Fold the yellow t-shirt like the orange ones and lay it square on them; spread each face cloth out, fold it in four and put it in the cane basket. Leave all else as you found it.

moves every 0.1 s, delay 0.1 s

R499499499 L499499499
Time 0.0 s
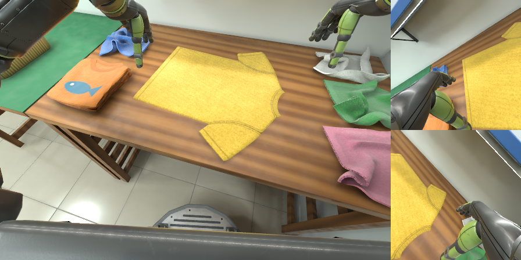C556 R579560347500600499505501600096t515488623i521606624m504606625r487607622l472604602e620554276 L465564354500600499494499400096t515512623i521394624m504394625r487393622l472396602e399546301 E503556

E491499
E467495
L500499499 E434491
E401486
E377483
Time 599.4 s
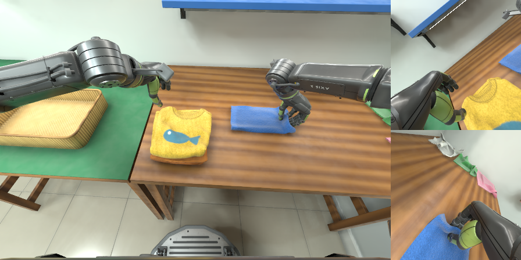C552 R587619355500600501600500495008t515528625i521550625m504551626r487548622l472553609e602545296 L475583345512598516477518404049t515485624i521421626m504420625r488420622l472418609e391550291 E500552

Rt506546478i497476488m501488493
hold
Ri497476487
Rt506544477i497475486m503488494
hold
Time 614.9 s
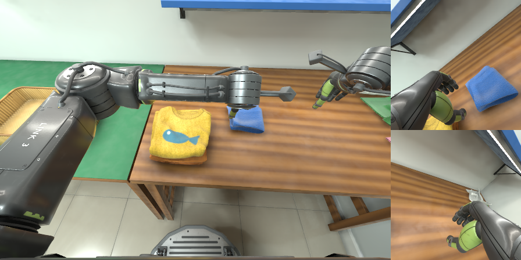C552 R600592349501599512559490580035t515522624i521572626m504572626r488572622l472575609e627539259 L530597346501599517494517402049t515485624i521421626m504420625r488420622l472418609e450553312 E500552

R506498499501497500500 L515505499500499500500
R502498499500498500500 L507501499
hold
hold
R499499499 L499499499
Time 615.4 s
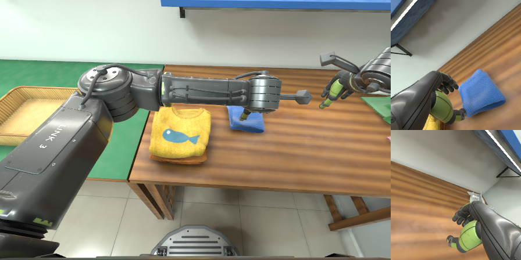C552 R603591349500599513554490584035t515522624i521572626m504572626r488572622l472575609e629541255 L538599346500599517495517402049t515485624i521421626m504420625r488420622l472418609e458553310 E500552

hold
R499499499
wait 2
L503500499t500503500i500498500m500498500r500498500l500498500
L508502498
R499499499 L512504497t500502500r500499500
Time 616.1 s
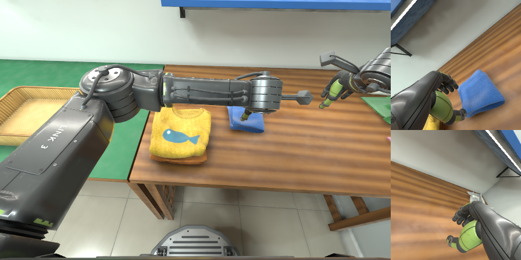C552 R603591349500599513554490583035t515522624i521572626m504572626r488572622l472575609e629541255 L539600346500599517495517402052t515486624i521420626m504419625r488419622l472417609e459553310 E500552

L514506497
L514509497500500499500
L512510498499500499500
L508510499
L506511498
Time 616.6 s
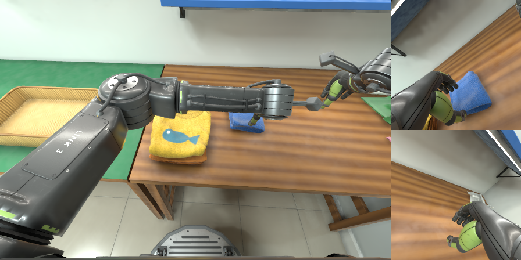C552 R603592349500599513554490584035t515522624i521572626m504572626r488572622l472575609e629541255 L547605345501599516495516401054t515488624i521419626m504419625r488418622l472416609e467557308 E500552

L503511498499500500500
L502510498
L501508498499501500500e503513497
L500506498e502514497
hold
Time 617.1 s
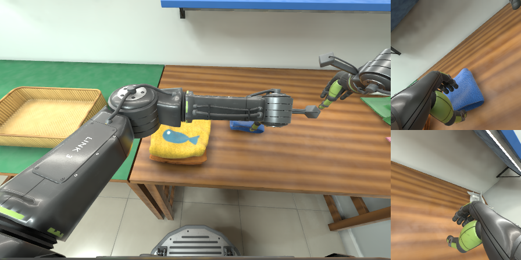C552 R603592349500599513554489584035t515522624i521572626m504572626r488572622l472575609e629542255 L548611344501599514494514401054t515488624i521419626m504419625r488418622l472416609e469562307 E500552

hold
L499499500
hold
hold
L499502499
L499505499
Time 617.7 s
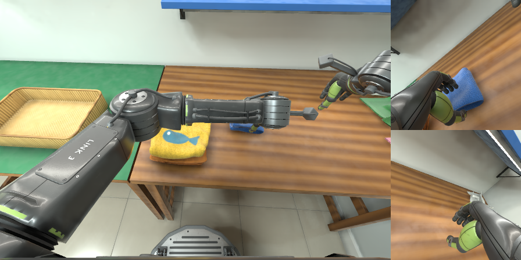C552 R603593349500599513554490584035t515522624i521572626m504572626r488572622l472575609e629541255 L548612344501599514494514401054t515488624i521419626m504419625r488418622l472416609e469564307 E500552

L499508500
L499510500
L499510499
L499509499
L499507500
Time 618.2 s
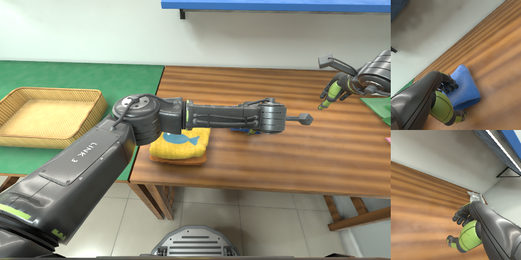C552 R603593349500599513554490584035t515522624i521572626m504572626r488572622l472575609e629541255 L548618345501599514495514401054t515488624i521419626m504418625r488418622l472416609e469567306 E500552

L499506500
L499504499
L499502499
Li501499500
Lr500499500
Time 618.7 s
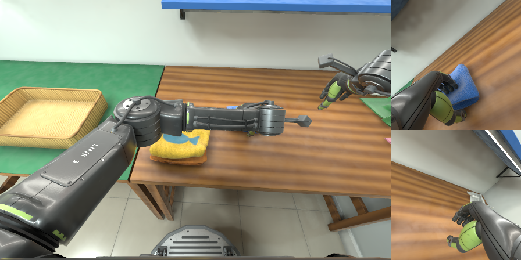C552 R603593349500599513554489584035t515522624i521572626m504572626r488572622l472575609e629541256 L548619345501599515495515401054t515488624i521419626m504419625r488419622l472416609e469568306 E500552

hold
Lm500500501
hold
L499503499
hold
L499502499
Lm501500501
Lt501501501
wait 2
Lt500496500i500505500m500506500r500505500l500506500
L499502500
L500502501i500505500m500506499r500505500l500506500
L499502500t500495500i500505500m500506500r500505500l500506500
L499502499t500495500i500505500m500506500r500505500l500506500
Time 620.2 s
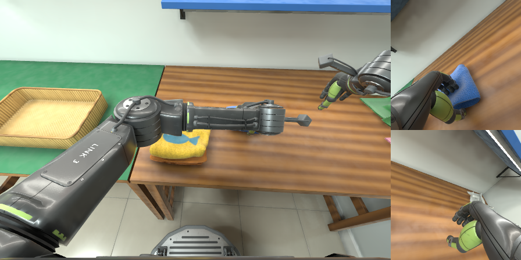C552 R603593349500599513554490584035t515522624i521572626m504572626r488572622l472575609e629541255 L548619346501599515495515401046t515484625i521423625m504423626r488422622l472422609e469568306 E500552

L499502500i500505500r500505500l500506500
L499502500t500495500i500506500m500506500r500505500l500506500
L499502500t500494500i500506500m500506500r500505500l500505500
Lt500494500i500506500m500506500r500505500l500505500
L499502499t500494499i500507499m500506499r500506500l500505500
